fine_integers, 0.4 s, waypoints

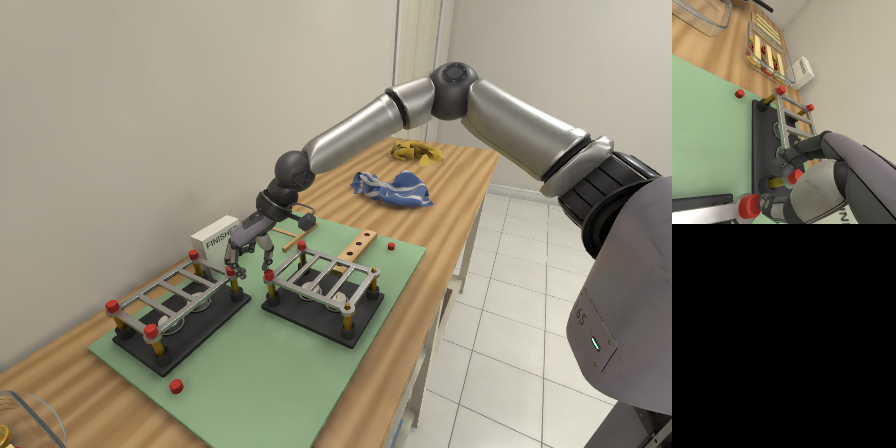R 604 -110 117, 1 -1 -100, 85 53 0, 28, tips 11 20 104, 20 61 106, 5 61 105, -8 34 55. Base. Camera 329 312 497, 22 -83 -51, -97 -25 -2
60439,-10956,11658,15191,27410,-48,2845,1107,1960,10378,1994,6071,10568,519,6057,10529,-849,3382,5524,0,0,0

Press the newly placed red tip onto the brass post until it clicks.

60817,-10246,13105,15346,27455,-75,2288,1275,2348,10344,1994,5571,10468,519,5657,10429,-850,3357,5505,-17,-14,-1
